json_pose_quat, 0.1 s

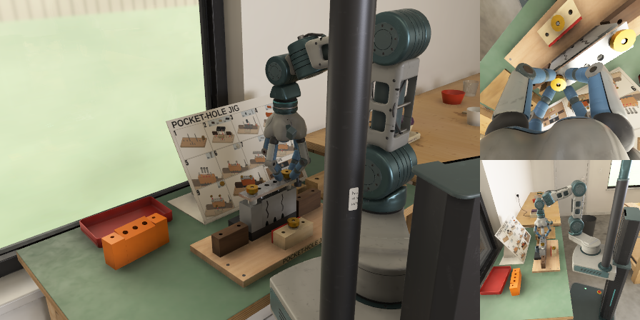R 444 30 141, 0 0 -100, 87 50 0, 29, tips 0 -24 156, 26 0 157, 0 25 156, -26 0 158. Base. Camera -545 454 609, 89 -27 -37, -31 -95 -4
{"arm": {"position": [0.444, 0.030, 0.141], "rotation": [0.000, 0.500, 0.866, -0.002], "gripper": 0.029, "thumb": [0.000, -0.024, 0.156], "index": [0.026, 0.000, 0.157], "middle": [0.000, 0.025, 0.156], "ring": [-0.026, 0.000, 0.158]}, "base": [0.000, 0.000, 0.000]}

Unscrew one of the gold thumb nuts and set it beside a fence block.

{"arm": {"position": [0.444, 0.031, 0.141], "rotation": [0.000, 0.704, 0.710, -0.002], "gripper": 0.028, "thumb": [0.000, -0.023, 0.156], "ring": [-0.024, 0.000, 0.157]}, "base": [0.000, 0.000, 0.001]}
